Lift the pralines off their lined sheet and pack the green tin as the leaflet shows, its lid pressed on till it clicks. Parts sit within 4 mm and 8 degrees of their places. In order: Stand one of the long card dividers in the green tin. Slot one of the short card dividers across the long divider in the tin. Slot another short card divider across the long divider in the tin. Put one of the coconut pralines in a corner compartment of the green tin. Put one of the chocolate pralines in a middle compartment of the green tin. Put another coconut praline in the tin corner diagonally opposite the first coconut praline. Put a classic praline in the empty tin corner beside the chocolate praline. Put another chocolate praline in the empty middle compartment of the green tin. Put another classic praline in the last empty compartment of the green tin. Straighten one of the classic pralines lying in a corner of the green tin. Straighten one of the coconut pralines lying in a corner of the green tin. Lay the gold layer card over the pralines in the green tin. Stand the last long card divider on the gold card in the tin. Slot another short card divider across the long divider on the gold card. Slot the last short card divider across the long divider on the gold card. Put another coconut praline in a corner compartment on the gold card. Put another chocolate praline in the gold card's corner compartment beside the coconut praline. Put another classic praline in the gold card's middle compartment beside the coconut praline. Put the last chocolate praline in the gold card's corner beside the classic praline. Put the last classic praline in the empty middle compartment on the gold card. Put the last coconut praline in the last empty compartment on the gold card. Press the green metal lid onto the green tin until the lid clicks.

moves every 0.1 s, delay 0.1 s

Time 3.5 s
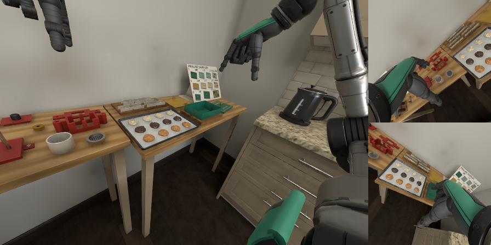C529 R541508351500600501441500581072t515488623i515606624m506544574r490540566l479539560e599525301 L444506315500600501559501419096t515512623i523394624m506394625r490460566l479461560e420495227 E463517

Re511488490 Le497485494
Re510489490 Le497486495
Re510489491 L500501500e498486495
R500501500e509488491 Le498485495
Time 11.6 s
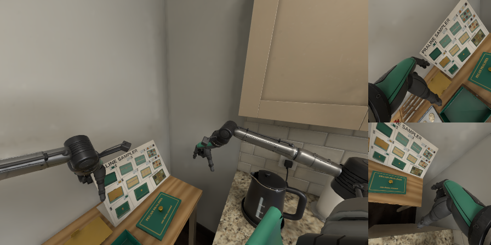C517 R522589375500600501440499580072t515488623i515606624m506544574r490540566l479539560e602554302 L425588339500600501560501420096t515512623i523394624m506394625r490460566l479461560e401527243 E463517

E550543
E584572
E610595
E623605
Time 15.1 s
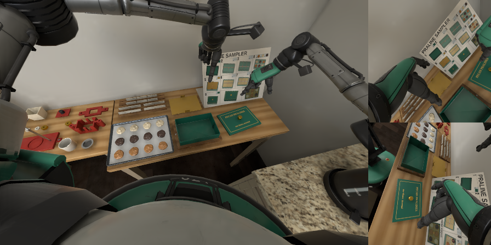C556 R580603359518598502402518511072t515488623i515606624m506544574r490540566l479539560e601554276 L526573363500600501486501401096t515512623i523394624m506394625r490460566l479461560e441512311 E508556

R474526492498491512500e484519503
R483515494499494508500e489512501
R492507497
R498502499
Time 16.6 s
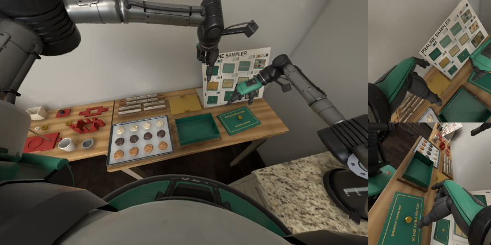C556 R568615356500600500400500496072t515488623i515606624m506544574r490540566l479539560e594563278 L524575367507600498486499401096t515512623i523394624m506394625r490460566l479461560e435522313 E508556

L467518527498496493500e474540498
L455523531499494493500e470542494
L442528533500492495500e467543488
L429536531500491498500e466544483
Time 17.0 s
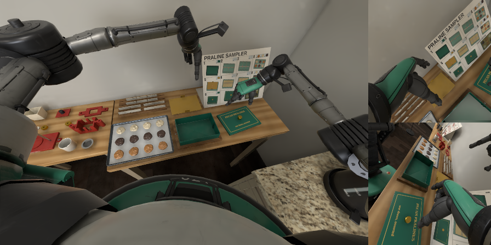C556 R568615356500600500400500496072t515488623i515606624m506544574r490540566l479539560e594563278 L511581377516599496491498400096t515512623i523394624m506394625r490460566l479461560e426535311 E508556

L418537529501490501500e466539479
L412540522501489504500e468535476
L410539515501489506500e470529474
L412534508501490507500e472522474
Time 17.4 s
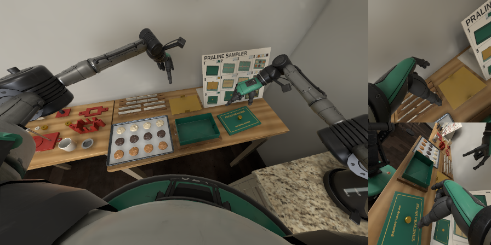C556 R568615355500600500400500496072t515488623i515606624m506544574r490540566l479539560e594563278 L472600391515599499508498400096t515512623i523394624m506394625r490460566l479461560e408555300 E508556

L419529501500491508500e476516476
L431523497500493508500e481512480
L447516496500495507500e486507485
L465511497500496506500e491504490
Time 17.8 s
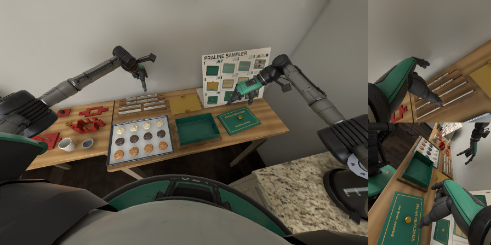C556 R568615356500600500400500496072t515488623i515606624m506544574r490540566l479539560e594563278 L441611392505600500519499402096t515512623i523394624m506394625r490460566l479461560e401560292 E508556

L483505498e496502495
L495501499
hold
hold
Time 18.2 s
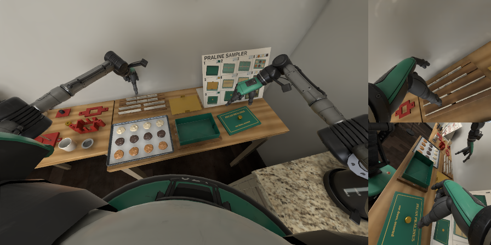C556 R568615356500600500400500496072t515488623i515606624m506544574r490540566l479539560e594563278 L431614391500600500522500403096t515512623i523394624m506394625r490460566l479461560e398561289 E508556

hold
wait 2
L501499500
hold
hold
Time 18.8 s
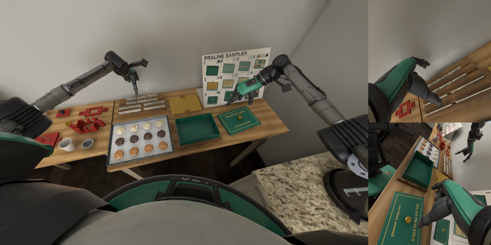C556 R568615356500600500400500496072t515488623i515606624m506544574r490540566l479539560e594563278 L431614391500600500522500403096t515512623i523394624m506394625r490460566l479461560e398561290 E508556

hold
R500499500t500505501i500496501 L500510500t500495501i500508501m500505500
R500499500499500501500t500510502i500490502 L500522499t500490501i500514501m500511500
Rt500511501i500488501 L500533499t500489501i501514501m500512500
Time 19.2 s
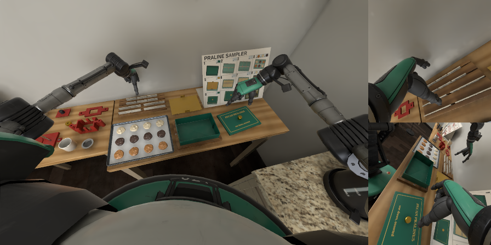C556 R568615356500600500400500496067t515491624i515603625m506544574r490540566l479539560e594563278 L432617391500600500522500403096t515509624i523400625m506397625r490460566l479461560e399561290 E508556

Rt500513500i500487500 L499537500500500500500t500487500i501511500m500512500
Rt500510500i500489500 L500533500t500488500i500511500m500512500
Rt500511500i500488500 L500524499t500488500i500511500m500512500
Rt500512500i500488500 L500512499500500500500t500487500i500511500m500512500
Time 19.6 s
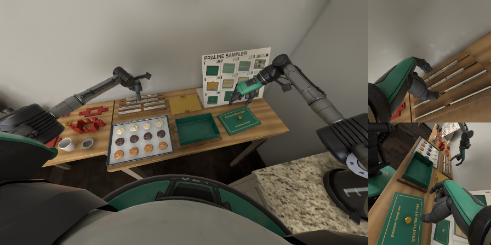C556 R567615356499600499400499496042t515507625i515584626m506544574r490540566l479539560e593563278 L432633391500600500522500403060t515492624i524418626m506415625r490460566l479461560e403567289 E508556

Rt500511500i500488500 Lt500489500i500512500m500512500
R500499499t500510500i500488500 Lt500490500i500513500m500512500
Rt500509500i500488500 Lt500491500i500513500m500512500
Rt500509500i500488500 L500500500t500491500i500506500m500511500
